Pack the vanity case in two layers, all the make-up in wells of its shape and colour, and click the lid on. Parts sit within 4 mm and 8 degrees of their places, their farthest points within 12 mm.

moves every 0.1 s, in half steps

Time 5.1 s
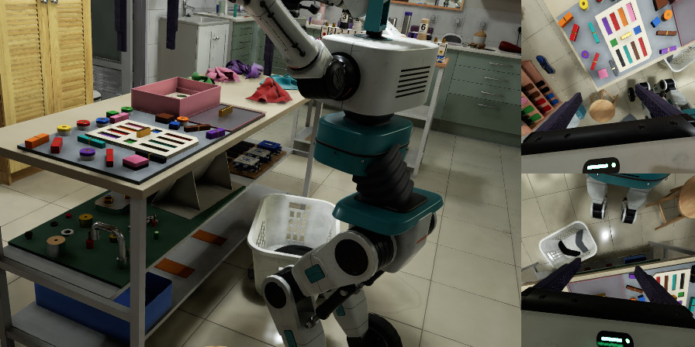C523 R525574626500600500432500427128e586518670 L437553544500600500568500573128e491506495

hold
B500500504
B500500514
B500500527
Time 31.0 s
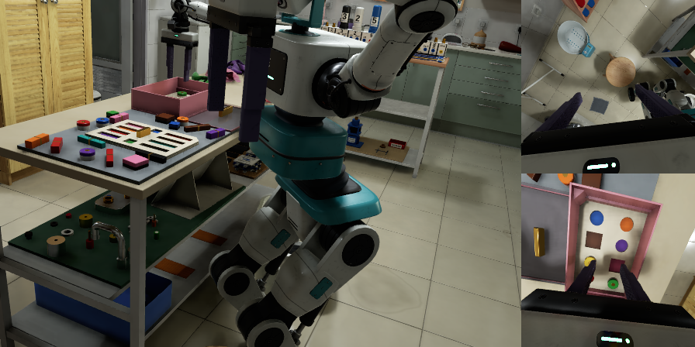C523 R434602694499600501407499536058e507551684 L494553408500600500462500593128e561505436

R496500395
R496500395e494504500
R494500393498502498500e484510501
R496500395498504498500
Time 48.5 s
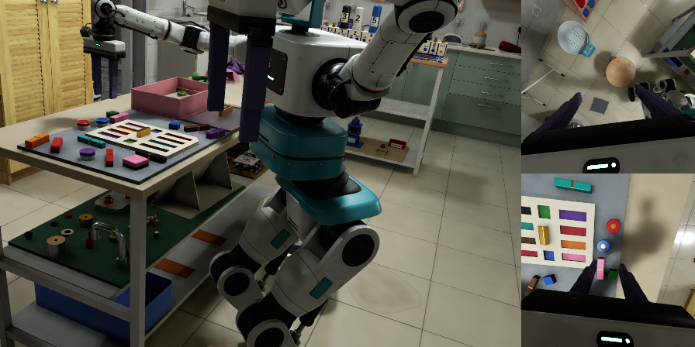C523 R386606622500600500412500547053e450560656 L494553408500600500462500593128e561505436

R453512416
R461518431
R472526446
R483534467
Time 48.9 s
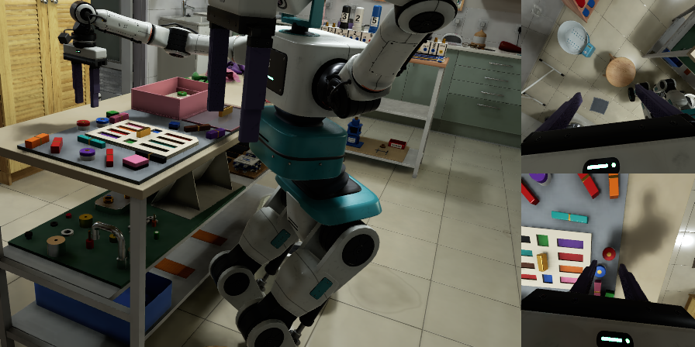C523 R378610606500600500412500547053e441561642 L494553408500600500462500593128e561505436

R489538481
R495532492
R498520498
R500512500
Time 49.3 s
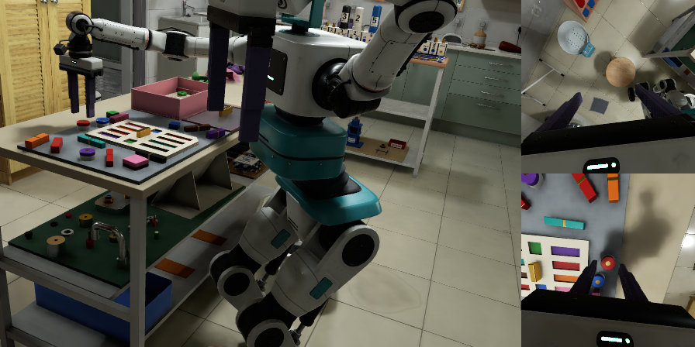C523 R376617604500600500412500547053e440563641 L494553408500600500462500593128e561505436

hold
R500502500
hold
hold
R500518500
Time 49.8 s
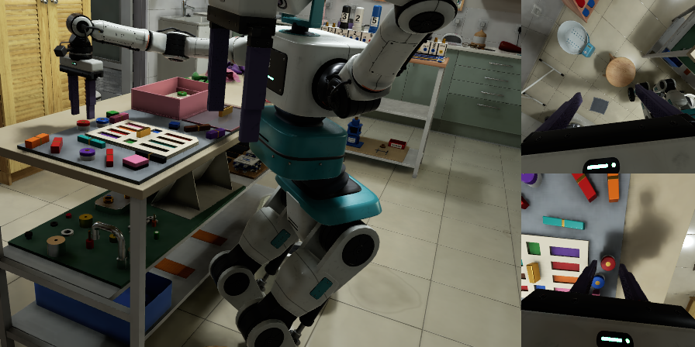C523 R376618604500600500412500547053e440564641 L494553408500600500462500593128e561505436

R500536500
R500536502
R500526500
R500512500
